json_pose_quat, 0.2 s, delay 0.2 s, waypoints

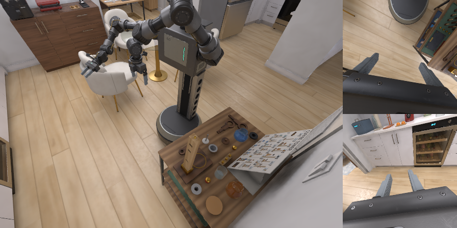R 616 -533 190, 94 9 -33, 10 -100 0, 44. L 457 -16 336, 0 0 -100, 0 100 0, 110. Base. Camera 925 664 953, -49 -42 -77, -67 74 2
{"right": {"position": [0.616, -0.533, 0.190], "rotation": [0.027, -0.815, -0.041, -0.577], "gripper": 0.044}, "left": {"position": [0.457, -0.016, 0.336], "rotation": [0.000, 0.000, -1.000, -0.001], "gripper": 0.110}, "base": [0.000, 0.000, 0.000]}

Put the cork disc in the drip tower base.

{"right": {"position": [0.617, -0.531, 0.190], "rotation": [0.031, -0.815, -0.044, -0.576]}, "left": {"position": [0.457, -0.015, 0.336], "rotation": [0.000, 0.000, -1.000, 0.000]}, "base": [0.024, 0.000, 0.025]}
